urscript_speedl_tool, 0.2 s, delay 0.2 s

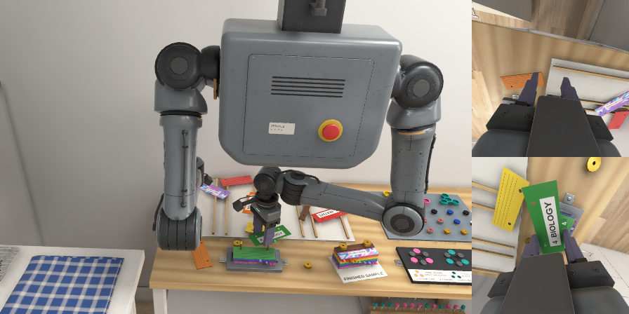R 122 845 969, 0 100 0, 47 0 -88, 49. L -139 842 1049, 0 100 0, 0 0 100, 47. Base. Camera 1692, 2 51 86, 100 -5 0

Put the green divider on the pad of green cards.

speedl(in_tool([-0.081, 0.016, 0.002, 0.01, -0.04, 0.76]), a=5) # right
rq_move(135) # right
speedl(in_tool([0.000, 0.000, 0.000, 0.00, 0.00, 0.00]), a=5) # left
rq_move(127) # left
set_base([0.000, 0.000, 0.00])
